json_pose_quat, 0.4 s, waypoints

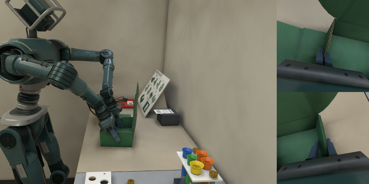R 490 -140 894, 51 2 -86, 7 -100 1, 26. L 479 80 868, 42 3 -91, 6 -100 0, 3. Base. Camera 617 -1209 1403, -3 97 -24, 100 5 5
{"right": {"position": [0.490, -0.140, 0.894], "rotation": [0.003, -0.964, -0.035, -0.264], "gripper": 0.026}, "left": {"position": [0.479, 0.080, 0.868], "rotation": [0.007, -0.977, -0.031, -0.213], "gripper": 0.003}, "base": [0.000, 0.000, 0.000]}

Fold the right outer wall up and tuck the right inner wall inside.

{"right": {"position": [0.490, -0.147, 0.884], "rotation": [0.003, -0.962, -0.035, -0.271], "gripper": 0.000}, "left": {"position": [0.478, 0.082, 0.859], "rotation": [0.006, -0.978, -0.032, -0.206], "gripper": 0.000}}
